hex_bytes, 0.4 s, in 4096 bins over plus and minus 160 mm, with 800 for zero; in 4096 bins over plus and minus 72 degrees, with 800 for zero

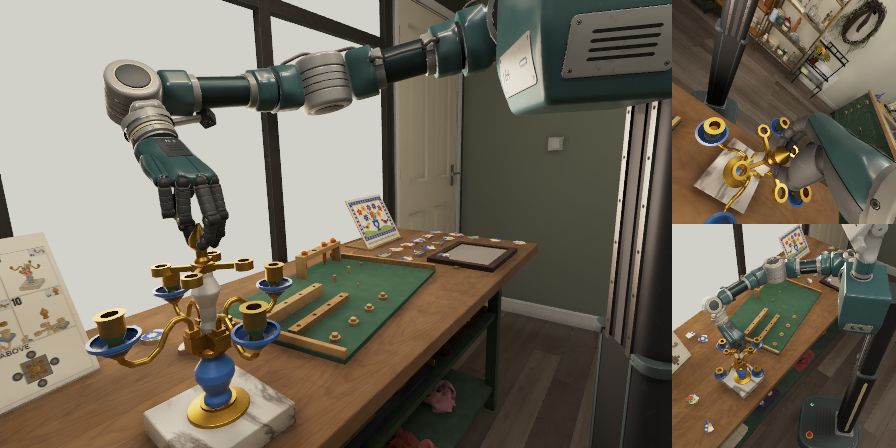R -190 106 489, -1 100 1, 78 1 -62, 23, tips 15 29 124, 24 67 124, 6 67 124, -9 40 63, -21 40 56. Base. Camera 399, -1 19 98, 100 4 0

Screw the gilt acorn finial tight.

8178017FC7FF802C53EA18008008008008008008008008007F47FE7DD7FB7FE7EB800800800
